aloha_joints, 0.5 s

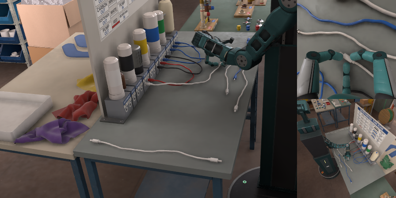R joints 116 29 73 -61 -89 -113, -264 -349 7, -33 21 -92, 91 -18 -37, 21, tips 0 -19 136, 17 10 136, -16 10 136. Torso joints 661. Base. Camera 1443 47 850, -78 -38 -50, -37 92 -12
[2.029, 0.501, 1.279, -1.069, -1.546, -1.974, 0.14, 0.000, -0.019, 0.136, 0.017, 0.010, 0.136, -0.016, 0.010, 0.136, 0.661, 0.000, 0.000, 0.000]

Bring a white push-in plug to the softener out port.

[1.972, 0.335, 1.423, -1.208, -1.324, -1.870, 0.14, 0.000, -0.018, 0.137, 0.017, 0.010, 0.136, -0.017, 0.010, 0.137, 0.661, 0.000, 0.000, 0.000]
